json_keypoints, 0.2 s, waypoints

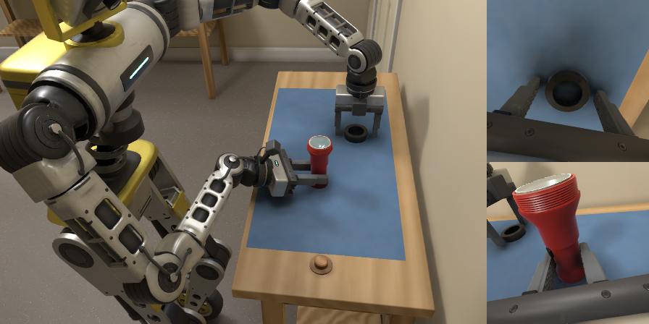R 422 124 30, 87 43 -26, 44 -90 0, 34. L 487 311 16, 0 0 -100, 100 8 0, 79. Base. Camera 519 -628 725, -26 71 -65, 96 27 -8
{"right": {"points": [317.8, 72.7, 61.2, 409.6, 148.3, 29.8, 433.6, 99.6, 29.7]}, "left": {"points": [486.6, 310.2, 135.9, 536.0, 314.7, 15.9, 437.1, 306.6, 15.9]}, "base": [0.0, 0.0, 0.000]}

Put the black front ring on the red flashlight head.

{"right": {"points": [317.8, 72.7, 61.2, 417.2, 132.9, 29.8, 426.1, 115.0, 29.8]}, "left": {"points": [486.5, 310.3, 136.1, 516.0, 313.2, 16.0, 456.9, 308.4, 16.1]}, "base": [-0.1, 0.0, 0.000]}
